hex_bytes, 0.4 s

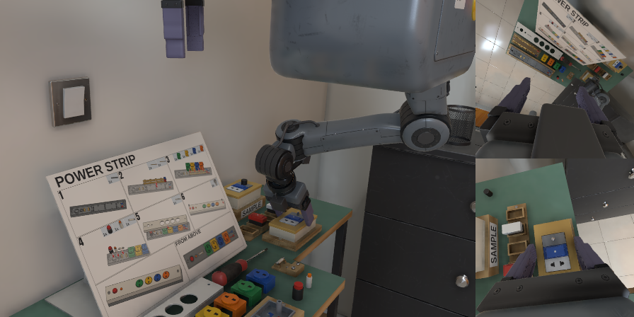R 163 493 1094, 33 82 46, 82 -1 -57, 75. L -82 60 784, 4 100 3, 20 -3 98, 94. Base. Camera 549, 1 30 95, 100 -4 0

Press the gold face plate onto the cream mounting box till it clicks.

8038017FA7FF80C80116E800800800800800800000800800800
